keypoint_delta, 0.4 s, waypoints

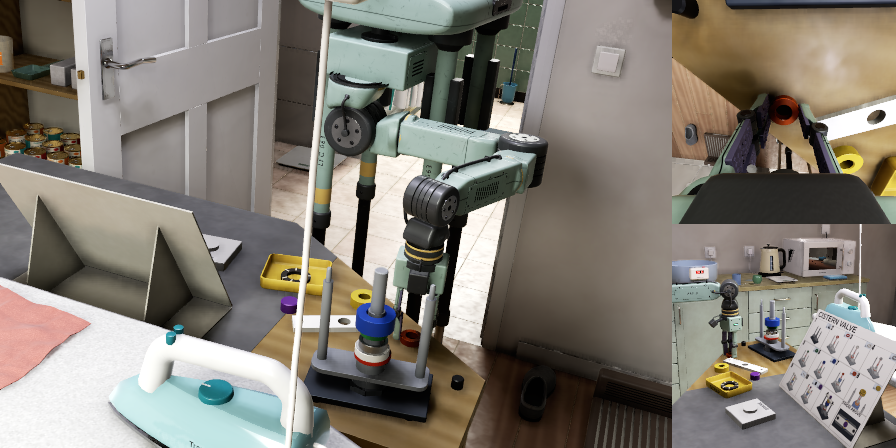R 191 739 1147, 0 100 0, -98 0 22, 36. Camera 760, 3 43 90, 100 -8 0

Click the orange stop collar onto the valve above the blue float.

R481346465490501504510501499
